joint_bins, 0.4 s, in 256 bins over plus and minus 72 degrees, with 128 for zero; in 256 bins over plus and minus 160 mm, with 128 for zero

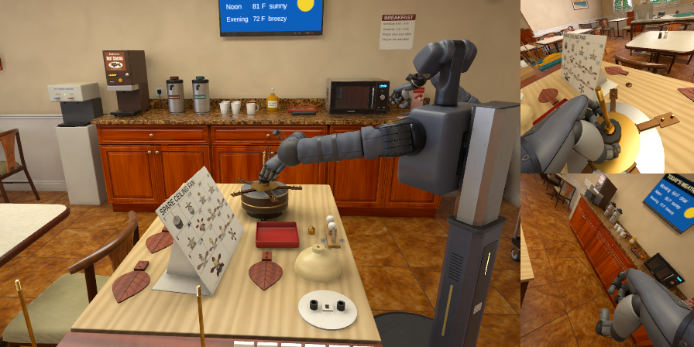R joints 74 71 -36 112 71 -89 32, 520 -369 1174, 17 0 -98, 98 0 17, 16, tips 18 25 107, 17 69 108, 7 44 74, -10 40 66, -22 39 60. L joints 74 42 -83 89 41 -112 161, 605 357 915, 43 17 -89, 37 -93 0, 32, tips 15 -14 124, 15 -79 126, 6 -44 74, -10 -40 66, -22 -39 60. Torso joints 674. Base. Camera -645 1157 1437, 81 -50 -32, -53 -85 -1

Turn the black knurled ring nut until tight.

128 128 128 128 128 128 128 44 128 128 128 128 128 128 128 128 128 128 128 128 128 128 128 128 132 127 134 125 134 121 69 128 130 128 128 132 128 128 128 128 128 128 128 128 128 128 128 128 128 128
